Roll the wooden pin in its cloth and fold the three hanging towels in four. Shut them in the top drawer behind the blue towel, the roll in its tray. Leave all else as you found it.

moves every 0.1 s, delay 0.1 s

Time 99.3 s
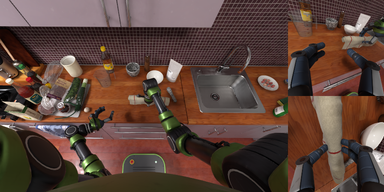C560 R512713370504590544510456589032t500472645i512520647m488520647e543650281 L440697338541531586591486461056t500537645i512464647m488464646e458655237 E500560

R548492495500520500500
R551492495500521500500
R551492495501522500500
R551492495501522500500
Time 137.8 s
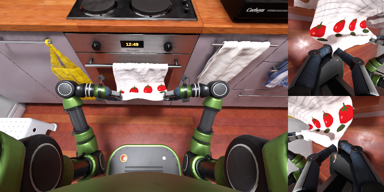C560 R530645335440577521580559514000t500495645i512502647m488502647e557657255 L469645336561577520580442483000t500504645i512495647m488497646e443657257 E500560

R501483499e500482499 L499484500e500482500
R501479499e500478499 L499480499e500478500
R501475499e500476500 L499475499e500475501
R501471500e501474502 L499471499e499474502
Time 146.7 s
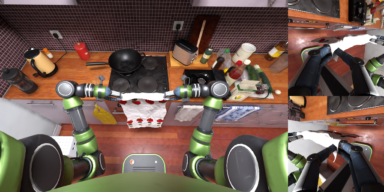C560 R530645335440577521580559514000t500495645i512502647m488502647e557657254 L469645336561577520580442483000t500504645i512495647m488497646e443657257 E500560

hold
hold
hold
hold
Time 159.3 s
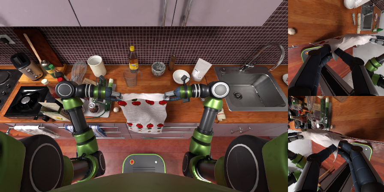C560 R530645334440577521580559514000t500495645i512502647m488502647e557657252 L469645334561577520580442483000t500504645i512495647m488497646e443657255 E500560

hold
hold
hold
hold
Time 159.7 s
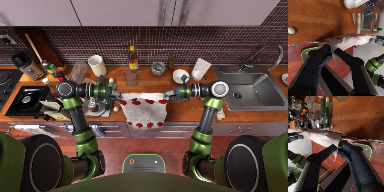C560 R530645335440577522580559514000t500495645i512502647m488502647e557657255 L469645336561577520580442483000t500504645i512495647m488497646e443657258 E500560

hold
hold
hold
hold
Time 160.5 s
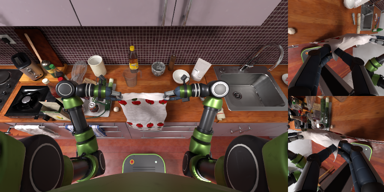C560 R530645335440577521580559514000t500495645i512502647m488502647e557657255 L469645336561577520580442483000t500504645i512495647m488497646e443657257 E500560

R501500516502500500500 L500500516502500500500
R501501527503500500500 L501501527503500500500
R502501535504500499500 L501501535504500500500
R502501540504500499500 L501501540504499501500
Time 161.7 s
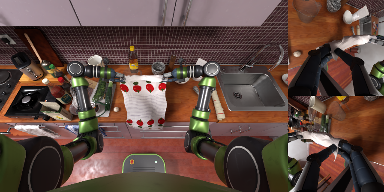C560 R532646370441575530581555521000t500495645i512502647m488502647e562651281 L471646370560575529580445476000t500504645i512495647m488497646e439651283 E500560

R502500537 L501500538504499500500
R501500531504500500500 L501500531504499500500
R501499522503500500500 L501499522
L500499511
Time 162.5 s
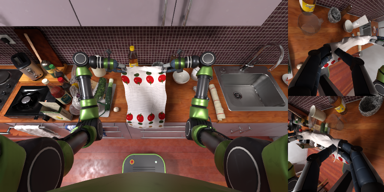C560 R532647384441573535581554524000t500495645i512502647m488502647e564647290 L472647385560573533580446474000t500504645i512495647m488497646e438647291 E500560

hold
hold
hold
hold
hold
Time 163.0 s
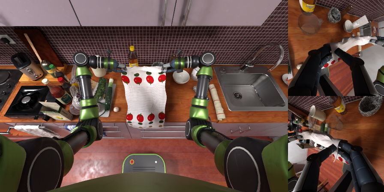C560 R532647384441573535581554524000t500495645i512502647m488502647e564647290 L472647385559573533580446474000t500504645i512495647m488497646e438647291 E500560

R500499502501500500500 L499499501501500500500
R500499506 L499499505
R500499511502500500500 L500499510502500501500
R500499514503500500500 L500499515503500501500
R500499516 L500500517503500500500
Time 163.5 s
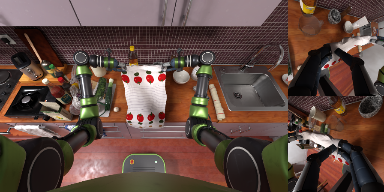C560 R532647387441573536581553525000t500495645i512502647m488502647e564646291 L472646387559573534581447473000t500504645i512495647m488497646e438646293 E500560

R501499517503501500500 L500499517503500500500
R501499517504501499500 L500499517503500500500
R500499517 L500499517504500500500
R500499517504500500500 L499499517
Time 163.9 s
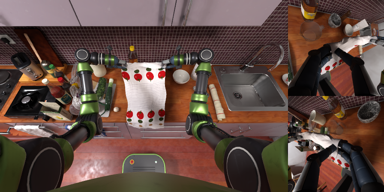C560 R532647393442572538581552526000t500495645i512502647m488502647e564644295 L472647394559572537580448472000t500504645i512496647m488497646e438644296 E500560

R500499516503500500500 L499499517503500500500
R500499514503500500500 L500499514503500501500
R500498511 L500499511
R501499506 L500499506
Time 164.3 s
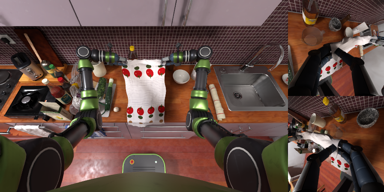C560 R532647399442570541581551528000t500495645i512502647m488502647e565642299 L472647399559571539581449470000t500504645i512496647m488497646e437641300 E500560

R501499502501500500500 L500499502501499500500
hold
hold
hold
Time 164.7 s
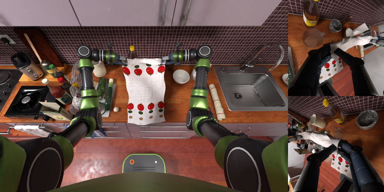C560 R532646400442570541581551528000t500495645i512502647m488502647e565641300 L472647401559570540581450470000t500504645i512496647m488497646e437641301 E500560

hold
hold
L500499498
hold
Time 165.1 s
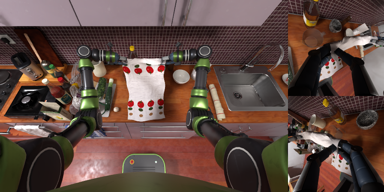C560 R533647400442570541581551528000t500495645i512502647m488502647e565641300 L472647401559570540581450470000t500504645i512496647m488497646e437641301 E500560

hold
hold
hold
hold
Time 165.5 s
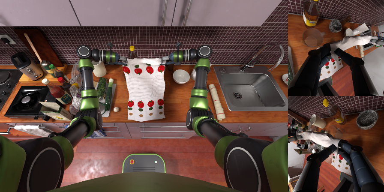C560 R533646400442570541581551528000t500495645i512502647m488502647e565641300 L472647401559570540581450470000t500504645i512496647m488497646e437641301 E500560

hold
hold
R500504499 L499504499499500500500
R500510499499500500500 L499510499
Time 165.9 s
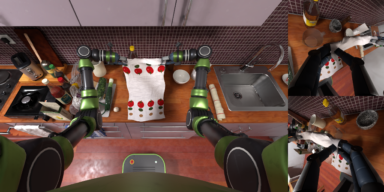C560 R533647400442570541581551528000t500495645i512502647m488502647e565641300 L472647401559570540581450470000t500504645i512496647m488497646e437641301 E500560

R500519499497500500500 L499519499498500500500
R500525499496500500500 L500525500497500500500
R500529499496500500500 L500529499496500500500
R500531499496500500500 L500531499495501500500
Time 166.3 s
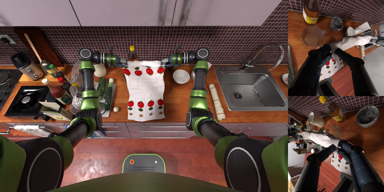C560 R532653400442571539581552527000t500495645i512502647m488502647e565641300 L472653401559571538581449471000t500504645i512496647m488497646e437641301 E500560

R500531496496500500500 L499531496495500500500
R500531492496500500500 L499531492495500500500
R500532486495500500500 L499532486495500500500
R500532481494500499500 L500533481494500500500
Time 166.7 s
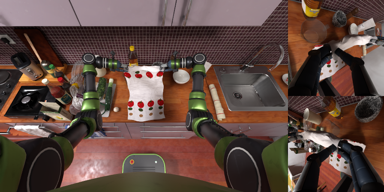C560 R532666398441573535581554524000t500495645i512502647m488502647e564642298 L472666399559574533581447474000t500504645i512496647m488497646e437642299 E500560

R501532476493500499500 L500532476494500500500
R501530474493500500500 L500530473493500500500
R501530472493500500500 L500529472493500500500
R500529472494500500500 L500529472494500500500
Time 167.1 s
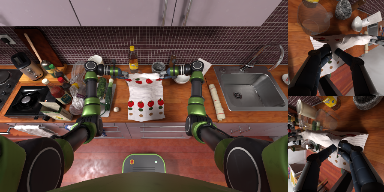C560 R532675391442576529581555520000t500495645i512502647m488502647e564645294 L472675392559575528581445478000t500504645i512495647m488497646e438645295 E500560

R500530471494500500500 L499529472494500500500
R500529471494500500500 L499530471494500500500
R500529471494500500500 L499529471493500500500
R500529472493500500500 L500529471493500500500
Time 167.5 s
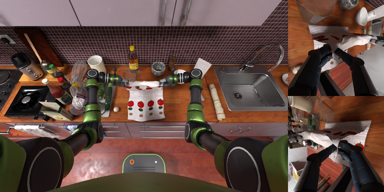C560 R532686382441577524581556516000t500495645i512502647m488502647e563648287 L472686383559577522580443482000t500504645i512495647m488497646e438648289 E500560

R501529472493500500500 L500529472493500500500
R501529472494500500500 L500529472494500501500
R500530471494500500500 L499530472494500501500
R500530471494500499500 L499529472494500500500
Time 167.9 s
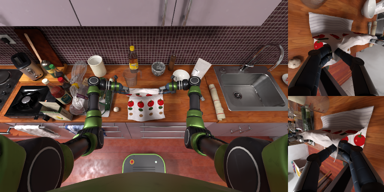C560 R532696373441579518581558512000t500495645i512502647m488502647e562651281 L472696374559579516581443486000t500504645i512495647m488497646e439651283 E500560

R500530471493500499500 L499529471494500500500
R500529472494500500500 L500529472494500500500
R500529472494500500500 L500530471494500500500
R501529472494500500500 L500530472493500500500
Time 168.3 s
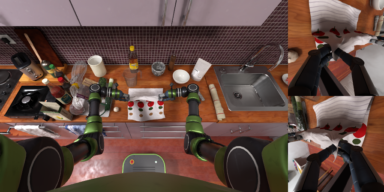C560 R532706363441580512581558508000t500495645i512502647m488502647e561653276 L471706364559580511581442490000t500504645i512495647m488497646e440653277 E500560

R501529472493500500500 L500530471493500500500
R501529473493500500500 L500528473494500501500
R500525476494500500500 L499524476495500501500
R500519481496500500500 L499519481496500500500
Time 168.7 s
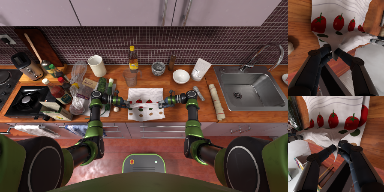C560 R532716354441581506581559503000t500495645i512502647m488502647e561654272 L471716355559581505581441495000t500504645i512495647m488497646e440654273 E500560

R500511488 L499511489497500500500
L500505494
hold
hold
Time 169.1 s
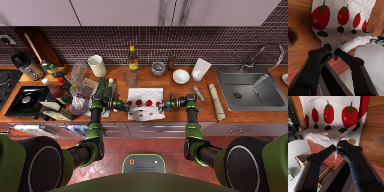C560 R532720351441581504581559502000t500495645i512502647m488502647e561654270 L471720352559581502581441497000t500504645i512495647m488497646e441654272 E500560

hold
R501501497 L500501497
R502503496499500500500 L501504495
R504507493 L503507491
R505509492498500499500 L504509489499500500500
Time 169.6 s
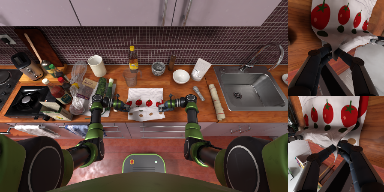C560 R532721350441581504581559501000t500495645i512502647m488502647e561654270 L472721351559581502581441497000t500504645i512495647m488497646e441654271 E500560

R506510490 L505511488
R506511490 L505511488499500500500
R506512490499500500500 L505512487499500500500
R506512490498500500500 L505512487
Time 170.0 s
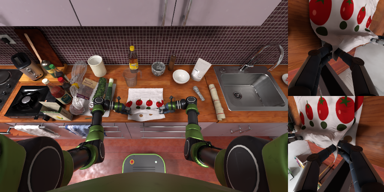C560 R534725347442581502581558500000t500495645i512502647m488502647e561654269 L474725346559581501581441498000t500504645i512495647m488497646e441655269 E500560

R506511490 L505512487498500500500
R505511490 L504511487
R505509491499500500500 L504509489
R504507493 L503507491
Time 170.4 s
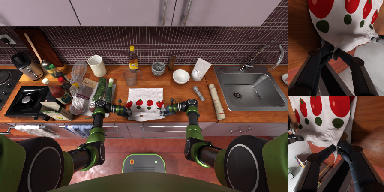C560 R536729344441581501581559499000t500495645i512502647m488502647e561654269 L475729343559581500581441499000t500504645i512495647m488497646e442655267 E500560

R503504496
L500502497
hold
hold
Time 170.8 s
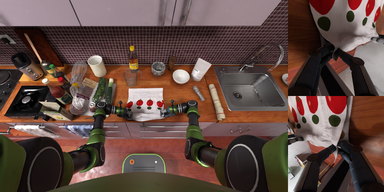C560 R536731343441581501581559499000t500495645i512502647m488502647e562654270 L476731341559581500581441499000t500504645i512495647m488497646e442655266 E500560

hold
R500499496t500524485i500479488 L500499496t500475484m500518490
R500499493t500515491i500488493m500488492 L500499494t500484490i500513492m500510494
Rt500497498i500505498m500506498 L500499493t500503497i500497497m500495498
R501498496t500484501i500517500m500518500 L499498495t500517500i500485499m500484500
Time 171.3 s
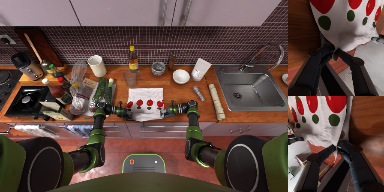C560 R536731342441581501581559499000t500495645i512502647m488502647e561654269 L476731340559581500581441499000t500504645i512495647m488497646e442656265 E500560

R501497498t500481502i500517500m500520500 Lt500519501i500483500m500482501
R502497499t500485502i500516501m500516501 L498497499t500516502i500486502m500485502
R504497499t500494500i500507500m500507500 L496497500t500506501i500494501m500494501
R507497499t500499500m500501500 L493497500t500501500
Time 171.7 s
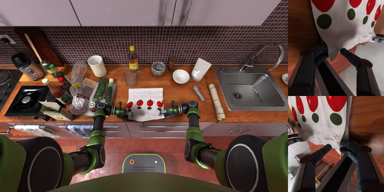C560 R537730341441581501581559499026t500477646i512520646m488521647e561655268 L475730340559581500581441499026t500523645i512479647m488479646e442656264 E500560

R510497499t500501500 L489497499
R513498499 L487497499
R515498499 L485497499
R516497499 L484497499
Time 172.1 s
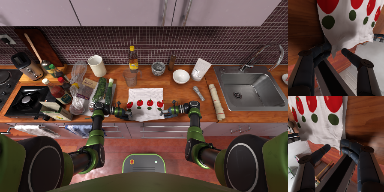C560 R540729341441581501581559499027t500478645i512521646m488521647e562655268 L472729340559581500581441499027t500523645i512479647m488479647e442656264 E500560

R517494499 L482495499
R517491499 L482491499
R516485499 L484486499
R513482499 L487482499
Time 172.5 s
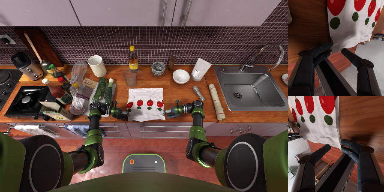C560 R545728341441581501581559499026t500478645i512521646m488521647e564654269 L466728340559581500581441499026t500523645i512479647m488479647e441656265 E500560

R508485499 L492485498
L496491499
hold
hold
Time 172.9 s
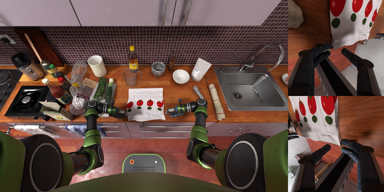C560 R549723341441581501581559499026t500478645i512521646m488521647e564655268 L463723340559581500581441499026t500523645i512479647m488479647e441656264 E500560

R500499499
hold
R498496499500500499500t500491500i500509500m500509500 L502496501500500501500t500509500i500491500m500491500
R493491500500500496500t500487500i500513500m500513500 L505490506500500504500t500513500i500487500m500487500
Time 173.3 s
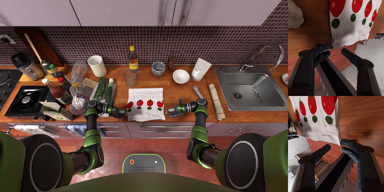C560 R549723341441581500581559499026t500478645i512521646m488521647e564655268 L463723340559581500581441499026t500523645i512479647m488479647e440656264 E500560

R487483501500500493500 L511481514501500507500m500489500
R480474502500500490500i500506500 L516472522501500511500
R475468502500500487500 L520466528502500513500
R471466502500500486500 L523465532502499514500
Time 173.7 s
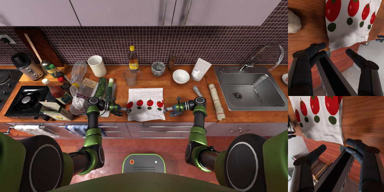C560 R545719342447585500585553499051t500465645i512533646m488533647e561655264 L466718344553585500585447498051t500535645i512467647m488467647e441656264 E500560

R470469502500500486500 L525467535502499514500
R470474503500500487500 L527471537501499513500
R471478503500500489500 L529477539501500512500
R471482502501500490500 L530482540500500510500
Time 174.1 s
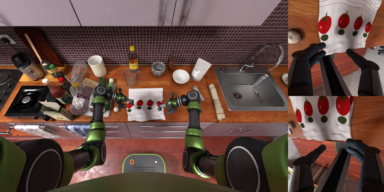C560 R536708343462593500593538499052t500465645i512534646m488534647e557656259 L474708356538593502593462498052t500535645i512466647m488466647e443655269 E500560

R472486502501501491500 L531486541500500510500
R472488501500500491500 L532488541499499510500
R472489502500500491500 L532490542500499510500
R471489502500500490500 L532490542500500509500
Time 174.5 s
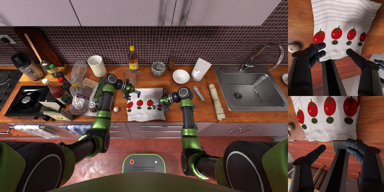C560 R527703344474596500596526498052t500465645i512534646m488534647e556656257 L484703370526597501597474498052t500535645i512466647m488466647e447651283 E500560

R471489502500500490500 L532491542500500509500
R471490502500500491500 L532490542500500509500
R471490502500500491500 L532491542500500510500
R471490501501500491500 L532490542499500510500
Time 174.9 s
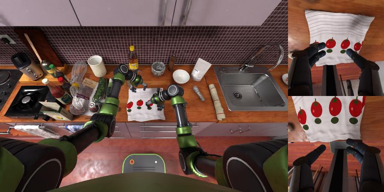C560 R517700345485599499599515499052t500465645i512534646m488534647e554656260 L495700384515599500599485498052t500535645i512466647m488466647e454643299 E500560

R473490501501500491500 L529491538499500509500
R478492501500500493500 L524492531500500507500
R484494500500500495500 L516494520501500505500
L508496510
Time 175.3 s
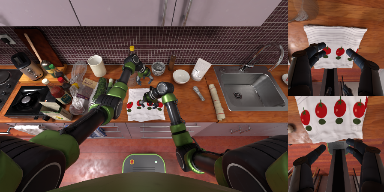C560 R509697346496600500600504499052t500465645i512534646m488534647e551656263 L505698397504600499600496498052t500535645i512466647m488466647e462628315 E500560

hold
L500498499
hold
hold
